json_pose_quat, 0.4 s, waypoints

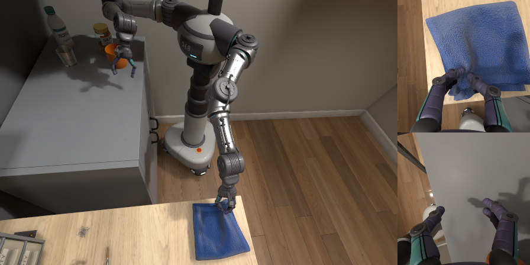R 341 -144 969, 43 20 -88, 54 -84 7, 53, tips 0 -33 96, 8 31 97, -8 32 97. L 471 448 845, 38 36 -85, 54 -83 -11, 4, tips 0 9 97, 8 -3 97, -8 -9 98. Camera 676 415 1480, -50 -28 -82, -61 79 10
{"right": {"position": [0.341, -0.144, 0.969], "rotation": [0.034, -0.928, -0.280, -0.243], "gripper": 0.053, "thumb": [0.000, -0.033, 0.096], "index": [0.008, 0.031, 0.097], "middle": [-0.008, 0.032, 0.097]}, "left": {"position": [0.471, 0.448, 0.845], "rotation": [0.127, -0.926, -0.259, -0.243], "gripper": 0.004, "thumb": [0.000, 0.009, 0.097], "index": [0.008, -0.003, 0.097], "middle": [-0.008, -0.009, 0.098]}}

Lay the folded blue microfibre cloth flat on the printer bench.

{"right": {"position": [0.340, -0.143, 0.969], "rotation": [0.035, -0.930, -0.277, -0.240], "gripper": 0.054, "thumb": [0.000, -0.034, 0.096], "index": [0.008, 0.032, 0.097]}, "left": {"position": [0.472, 0.448, 0.845], "gripper": 0.034, "thumb": [0.000, 0.024, 0.095], "index": [0.008, -0.023, 0.097], "middle": [-0.008, -0.023, 0.097]}}
